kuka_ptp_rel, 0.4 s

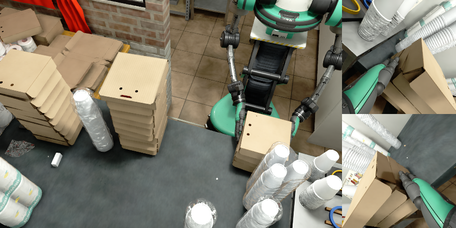R joints 5 6 -18 92 36 -27 72, 531 -9 99, 37 92 -16, 83 -40 -40, 31, tips 56 104 74, 26 144 96, 5 154 101, -17 145 97, -40 123 85. L joints 5 19 -19 94 46 -25 74, 532 74 96, 38 -91 -15, -82 -41 41, 29, tips 56 -104 74, 27 -143 97, 4 -153 102, -18 -144 98, -40 -122 86. Torso joints 318. Base. Camera 1266 -156 1192, -52 -19 -83, -33 95 -2

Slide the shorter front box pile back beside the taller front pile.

R: PTP_REL {A1 -0.05, A2 -0.08, A3 0.01, A4 0.06, A5 -0.17, A6 -0.04, A7 0.04}
R: GRIP(15.2)
R: SET_middle({middle_x -0.4, middle_y -1.3, middle_z 1.5})
R: SET_ring({ring_x -0.4, ring_y -0.2, ring_z -1.2})
L: PTP_REL {A1 -0.04, A2 0.10, A3 0.00, A4 0.05, A5 0.14, A6 0.05, A7 -0.04}
L: GRIP(26.0)
L: SET_index({index_x 0.6, index_y -2.0, index_z -1.2})
L: SET_middle({middle_x 0.2, middle_y -0.4, middle_z -0.3})
L: SET_little({little_x -0.2, little_y -1.0, little_z -1.4})
SET_base({forward 0.0, left -4.3, turn_left 0.00})
